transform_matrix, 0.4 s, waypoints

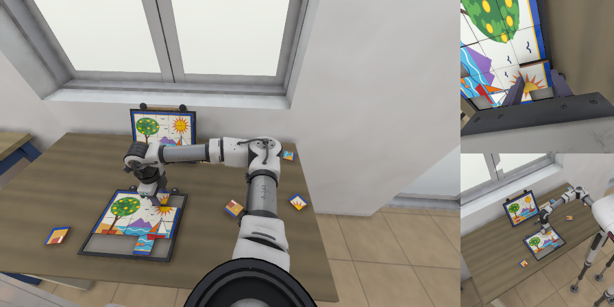R 526 372 42, 1 1 -100, 98 19 1, 54. Base. Camera 248 21 633, 68 18 -71, 26 -97 0
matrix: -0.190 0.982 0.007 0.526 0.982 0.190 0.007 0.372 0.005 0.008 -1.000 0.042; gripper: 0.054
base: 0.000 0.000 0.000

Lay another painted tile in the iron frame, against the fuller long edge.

matrix: -0.182 0.983 0.006 0.525 0.983 0.182 0.008 0.373 0.006 0.008 -1.000 0.038; gripper: 0.045
